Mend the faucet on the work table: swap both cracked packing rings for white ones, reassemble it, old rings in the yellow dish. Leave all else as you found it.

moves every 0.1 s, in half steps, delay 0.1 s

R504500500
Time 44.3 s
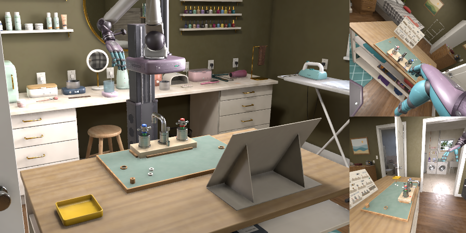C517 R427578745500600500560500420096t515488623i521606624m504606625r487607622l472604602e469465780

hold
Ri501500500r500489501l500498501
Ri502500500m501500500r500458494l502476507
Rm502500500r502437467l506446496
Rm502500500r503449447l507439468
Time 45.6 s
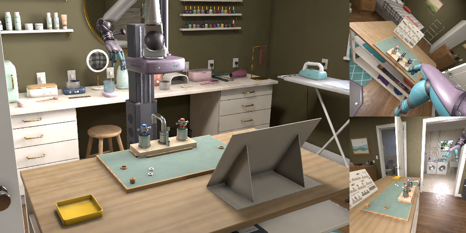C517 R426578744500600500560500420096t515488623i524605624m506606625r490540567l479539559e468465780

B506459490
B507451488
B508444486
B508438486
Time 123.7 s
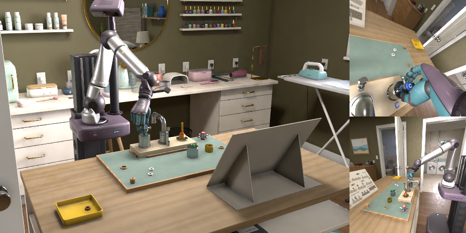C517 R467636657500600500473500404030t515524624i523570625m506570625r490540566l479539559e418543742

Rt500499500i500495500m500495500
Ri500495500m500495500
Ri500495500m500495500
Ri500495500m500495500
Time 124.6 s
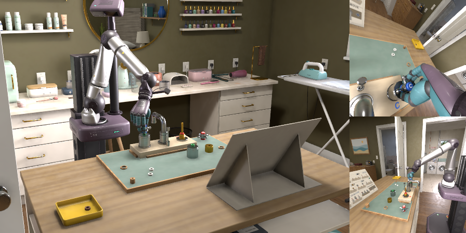C517 R467637657500600500472500404020t515524625i524560626m507557626r490540566l479539559e418543742

R499492502t501514497i499492497m499496497r500500497l500501498
R499484502t501519495i498489496m499493495l501500497
R499476502t501518495i498489496m499492495r500500497l501501497
R498466500r500500497l501501498
R496460501t502515496i499491497m500494497r500500497l501500498
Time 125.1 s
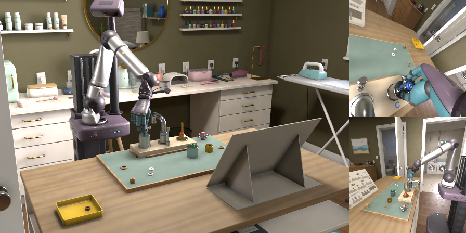C517 R467636657500600500473500404016t515526624i523558626m506557625r490540563l479539557e417543742

R496462501t501512497i499493498m500495498r500500497l500500498
R496470501r500500497l500500498
Rl500500498
Rt502515496i499492497r500501497l500501498
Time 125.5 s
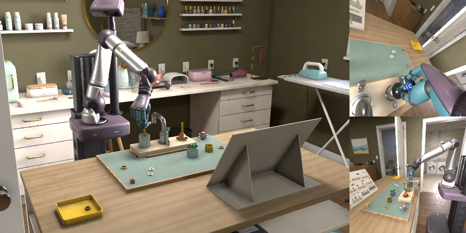C517 R467630657500600500473500404016t515526624i524558626m506557625r490540560l479540554e414542742

Rt502516496i498491497m500494498l500501498
Rt502518495i498490496m500493497
Rr499501499l500501499
R494498500
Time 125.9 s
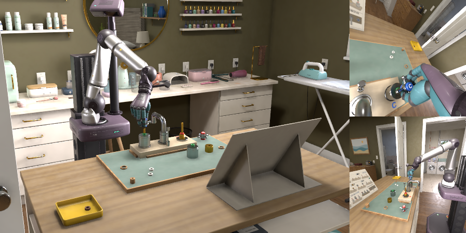C517 R467629657500600500473500404016t515526624i524558626m507557625r490541557l479541552e413542742

R476498487501500498500i498491497r499501499
R449500472501500496500
R412506448502500493500
R381516431504500491500
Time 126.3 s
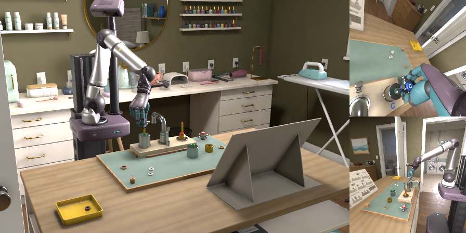C517 R465629656500600500473500404016t515526624i524558626m507557625r490542556l478542551e412542741

R369542424506500490500
R369572424506500490500
R391606437
R415630451501502496500
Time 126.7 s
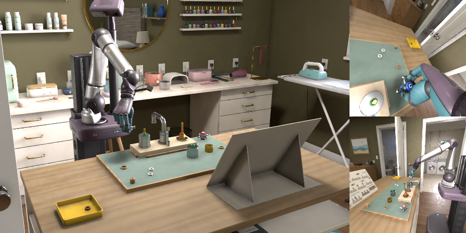C517 R448634646505600503473504404016t515526624i524558626m507557625r490542556l478542551e408541739

R445628471
R467612484500502498500
R482584494500500498500
R491558498
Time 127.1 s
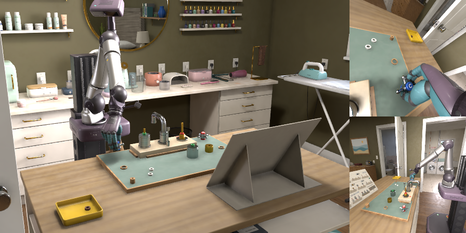C517 R437653639507600504472506404016t515526624i524558626m507557625r490542556l478542551e420545731

R494536500
R498522500t502515496i499492497m499494497r500501499
R498514500t502513497i499493498m499495498
Rt502510498i499495498m499496498
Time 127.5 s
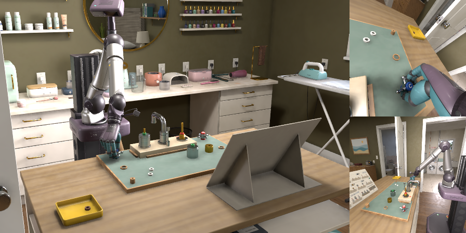C517 R436661639507600504473506404016t515526624i524558626m507557625r490542556l478542551e425547727

Rt500503500i499498500m500499500r500499500
Rt500499500i500502500m501501500
Rt500498499i500504500m501504500
Rt500496499i500506500m501506500
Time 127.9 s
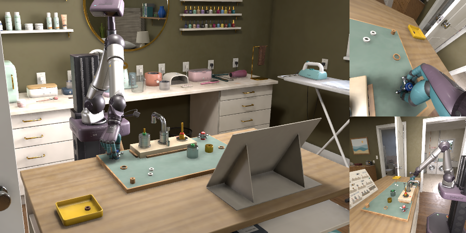C517 R437661639508600503473505404018t515524625i523557626m506556625r490542556l478542551e426547727

Rt500488499i501521500m500521500r500499502l500499504
Rt500489500i501524500m500523501r500499506l500499503
Rt500497500i500524499m499523500r500499505l501498506
R496502501t500504500i500516499m499516500l500499503
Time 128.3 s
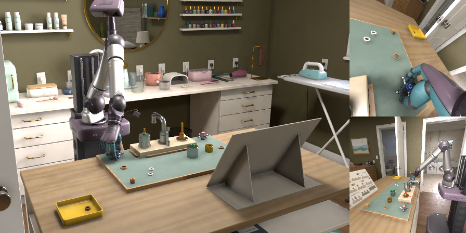C517 R437661639508600504473506404035t515517624i523566625m507567624r490541557l478541553e426547727

Rm499511501r500500502l500500503
Ri500503500r500500502l500500502
Ri500496501m500505502r500500502
Ri500491502m500504503r500500502
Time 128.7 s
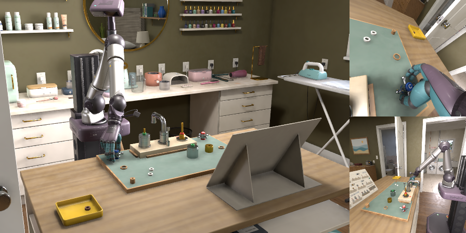C517 R437661639507600503473505404051t515518624i524586624m506581623r490540563l478540558e426547727

Ri500490501m500503503r500500502l501500501
Ri500490500m500502503r500500502
Ri500492500m500502503
Ri500498500m500501502
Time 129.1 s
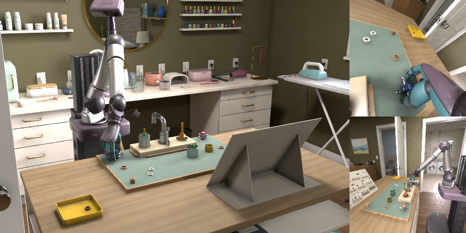C517 R437661639507600503473505404044t515518624i524575625m506579625r490540565l479540559e426547727

Ri500501500m500501502
Rm500500502
hold
Rm500500502
Rm501499501
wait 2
R499486504m500498501
R500460506
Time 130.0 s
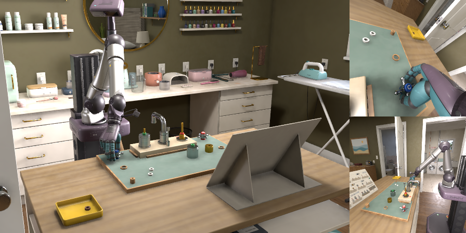C517 R436661638507600503473504404043t515518624i524575625m507578626r490540566l479540559e426547728

R501418506
R506380507m500499499
R523360517500500500500
R545360532499500502500t500494500i500506500m500506498
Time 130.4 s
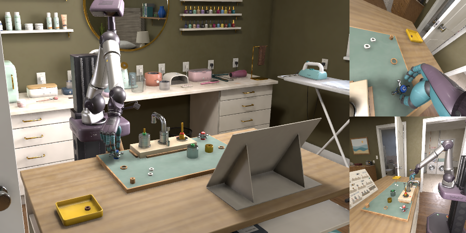C517 R437649639507600503473505404042t515518624i524575625m507575626r490540566l479540559e419544732

R576382549497500505500t500489500i500511500m500511499
R601410565496500507500
R618444575496500509500i500506500
R625470580496500509500
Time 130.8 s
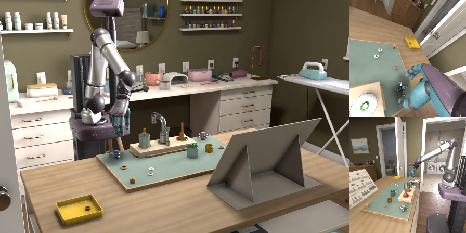C517 R446633645506600502473504404060t515510624i524584625m507585625r490540566l479540559e407541739

R611486571496500509500
R589494558
R557498537
hold
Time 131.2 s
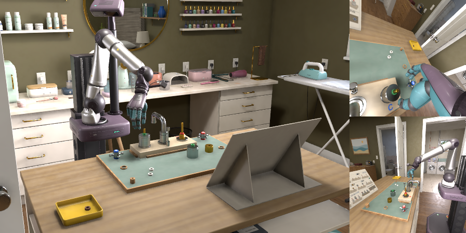C517 R465629656500600500472500404064t515507624i524586625m507586625r490540566l479540559e411542741

hold
hold
hold
hold
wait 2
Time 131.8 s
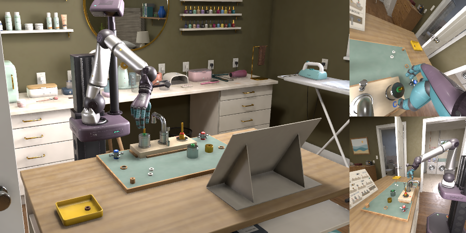C517 R467630658500600500472500404064t515507624i524586625m507586625r490540566l479540559e413542741

hold
R496516501
R496534501e526506506
R496558501e541510506
R498572500t500507500i500495500m500495500e551514506
R498574500e550516502
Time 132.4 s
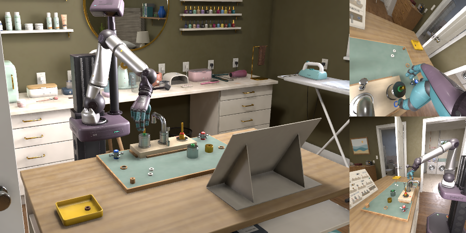C517 R467632658500600500473500404064t515507624i524586625m507586625r490540566l479540559e416543742

R496566501i500495500m500495500e545516499
R496546501t500504500i500495500m500495500e531512498
Rt500504500i500495500m500495500
Rt500499500i500495500m500495500
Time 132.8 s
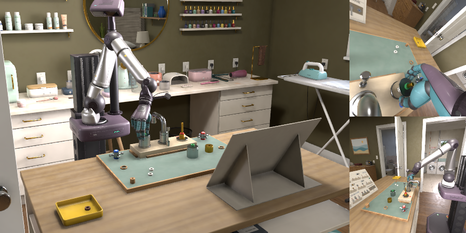C517 R467643658500600500473500404052t515514624i524581625m507581625r490540566l479540559e423545742

Ri500495500m500499500
Rt501506500i500498500m500498500
Rt501515499i499496500m500496499r500500497l500500498
Rt502522497i499494499m500492498
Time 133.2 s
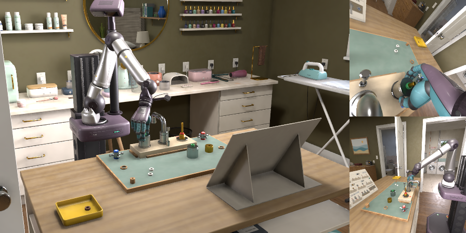C517 R467645658500600500472500404048t515513624i524576625m507577625r490540566l479540559e423545742

Rt501519497i499492499r500500497l501500497
Rt501519496i499489498m499490497r500500497
Rl501501498
Rr500500497l500500498
Rm500490498l500500498
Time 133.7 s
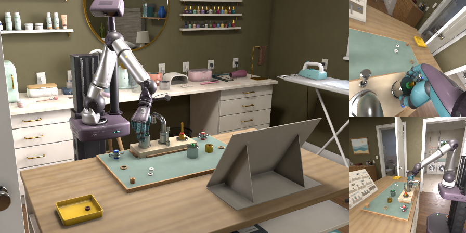C517 R467645658500600500473500404045t515516624i524577625m506576625r490540561l479540555e423545742

R498494500r500501497l500500498
R498474500
R498448500i499490499r500501498l500501498
R498416500
R496394501r500501498l500501498
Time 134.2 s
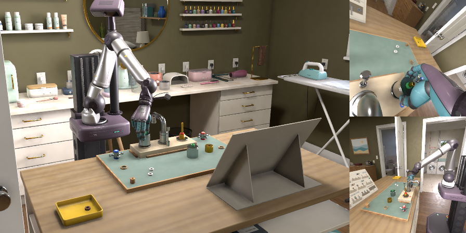C517 R467643658500600500473500404045t515516624i524576625m506576625r490541558l479540553e422545742

R496390501
R496400501
R498430500i499490498r499502499
hold
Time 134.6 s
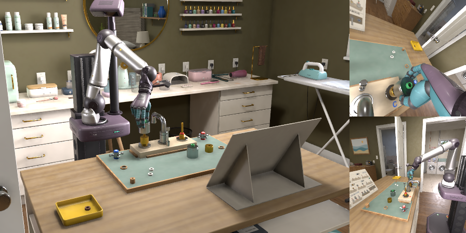C517 R467627658500600500473500404045t515516624i524577626m506576625r490542556l478541551e412542742

hold
hold
hold
R496498501
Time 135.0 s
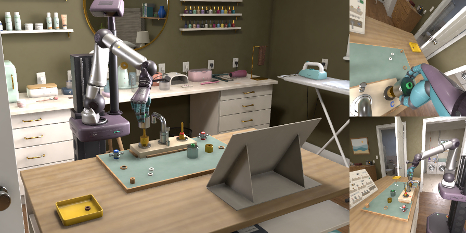C517 R467623658500600500473500404045t515516624i524576625m506576625r490543555l478541551e410542742

R500498498
R517498485
R540498469
R570500449
R594504433
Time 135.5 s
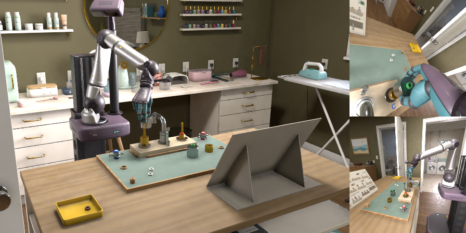C517 R471623656500600500472500404045t515516624i524576625m506576625r490543555l478541551e413542742

R608514423498500499500
R613530418
R606554423
R594578431
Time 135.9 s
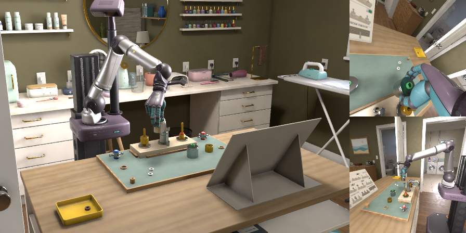C517 R487625644500600500472500404045t515516624i524576625m506576625r490543555l478541551e432549737

R575604446
R556620459
R535618475t500520497m500491498
R517604485
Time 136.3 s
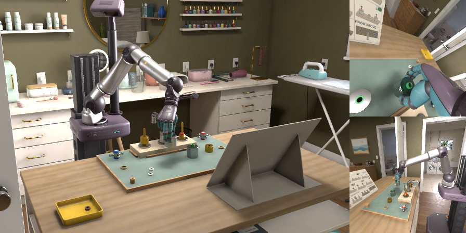C517 R498638637500600499472500404045t515516624i524576625m506576625r490543555l478541551e447560729

R507578494
R500556498
R498536499
R498522500
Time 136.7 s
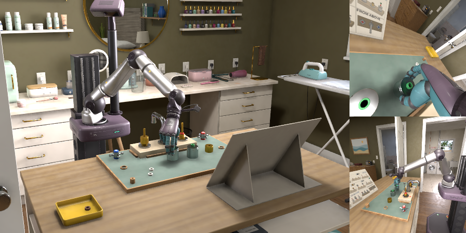C517 R500653635501600499472499404045t514516624i524576625m506576625r490543555l478541551e454566727

R498512500
Rt501515498i499493499m500493498
Rt500505500i500498500m500498500
Rt500499500i500501500m500501500
Rt500497500i500503500m500503500
